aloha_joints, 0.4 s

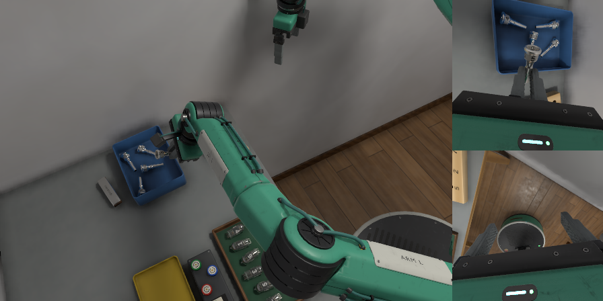R joints 117 31 -102 77 -69 98 -135, 665 -198 231, 0 0 -100, 0 -100 0, 110. L joints 114 20 -123 68 93 -59 95, 829 176 120, 50 10 -86, 64 -71 29, 10. Torso joints 449. Camera 427 544 921, 29 -45 -84, -89 -45 -7
[1.984, 0.342, -2.144, 1.191, 1.621, -1.034, 1.663, 0.09, 2.040, 0.546, -1.772, 1.339, -1.196, 1.708, -2.364, 1.00, 0.449]

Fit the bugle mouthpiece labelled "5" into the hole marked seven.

[2.022, 0.395, -2.158, 1.394, 1.401, -0.929, 1.634, 0.00, 2.029, 0.518, -1.762, 1.317, -1.193, 1.691, -2.353, 1.00, 0.450]
